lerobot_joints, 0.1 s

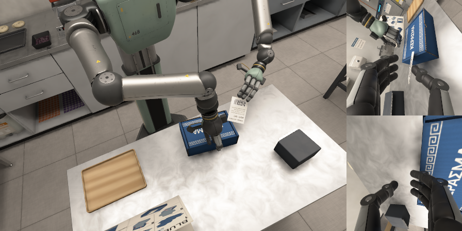R joints 84 9 -97 82 -74 -21 -2, 597 13 112, 29 2 -96, -92 29 -28, 26, tips 0 -23 145, 23 22 147, 0 21 146, -23 21 146. L joints 67 79 -110 104 6 36 79, 490 245 144, 36 -88 -31, -47 12 -87, 28, tips 0 24 144, 23 -21 147, 0 -21 147, -23 -21 147. Torso joints 834. Base. Camera 896 -281 867, -56 24 -80, 52 85 -11
{"right_j1.pos": 84.2, "right_j2.pos": 9.3, "right_j3.pos": -97.3, "right_j4.pos": 81.6, "right_j5.pos": -74.1, "right_j6.pos": -20.5, "right_j7.pos": -2.3, "right_grip.pos": 21, "right_thumb_x.pos": 0.0, "right_thumb_y.pos": -22.8, "right_thumb_z.pos": 144.5, "right_index_x.pos": 23.0, "right_index_y.pos": 21.8, "right_index_z.pos": 146.8, "right_middle_x.pos": 0.0, "right_middle_y.pos": 21.0, "right_middle_z.pos": 146.3, "right_ring_x.pos": -23.0, "right_ring_y.pos": 20.6, "right_ring_z.pos": 146.2, "left_j1.pos": 66.8, "left_j2.pos": 78.7, "left_j3.pos": -110.2, "left_j4.pos": 104.5, "left_j5.pos": 5.6, "left_j6.pos": 35.9, "left_j7.pos": 78.8, "left_grip.pos": 22, "left_thumb_x.pos": 0.0, "left_thumb_y.pos": 24.3, "left_thumb_z.pos": 144.4, "left_index_x.pos": 23.0, "left_index_y.pos": -21.3, "left_index_z.pos": 146.8, "left_middle_x.pos": 0.0, "left_middle_y.pos": -21.0, "left_middle_z.pos": 147.0, "left_ring_x.pos": -23.0, "left_ring_y.pos": -21.1, "left_ring_z.pos": 146.6, "t1.pos": 834.3, "forward.pos": 0.0, "left.pos": 0.0, "turn_left.pos": 0.0}

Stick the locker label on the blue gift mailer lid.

{"right_j1.pos": 87.3, "right_j2.pos": 2.5, "right_j3.pos": -103.7, "right_j4.pos": 75.2, "right_j5.pos": -76.3, "right_j6.pos": -16.6, "right_j7.pos": 0.4, "right_grip.pos": 21, "right_thumb_x.pos": 0.0, "right_thumb_y.pos": -22.1, "right_thumb_z.pos": 143.9, "right_index_x.pos": 23.0, "right_index_y.pos": 21.4, "right_index_z.pos": 146.7, "right_middle_x.pos": 0.0, "right_middle_y.pos": 21.3, "right_middle_z.pos": 146.4, "right_ring_x.pos": -23.0, "right_ring_y.pos": 20.9, "right_ring_z.pos": 146.3, "left_j1.pos": 66.6, "left_j2.pos": 78.8, "left_j3.pos": -110.4, "left_j4.pos": 104.6, "left_j5.pos": 5.8, "left_j6.pos": 35.6, "left_j7.pos": 78.7, "left_grip.pos": 23, "left_thumb_x.pos": 0.0, "left_thumb_y.pos": 25.1, "left_thumb_z.pos": 144.6, "left_index_x.pos": 23.0, "left_index_y.pos": -21.5, "left_index_z.pos": 146.8, "left_middle_x.pos": 0.0, "left_middle_y.pos": -21.2, "left_middle_z.pos": 147.0, "left_ring_x.pos": -23.0, "left_ring_y.pos": -21.3, "left_ring_z.pos": 146.5, "t1.pos": 834.6, "forward.pos": 0.0, "left.pos": 0.1, "turn_left.pos": 0.0}
